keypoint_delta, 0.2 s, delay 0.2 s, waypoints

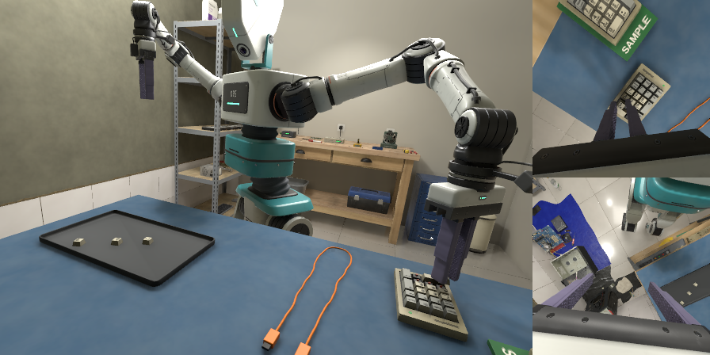R -416 -9 986, 0 100 0, 51 0 -86, 128. L 345 264 435, 0 100 0, -92 0 -38, 21. Camera 316, 2 25 97, 100 -8 0

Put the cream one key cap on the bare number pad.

R501500499501501502498501500 L501506501518500507480500491
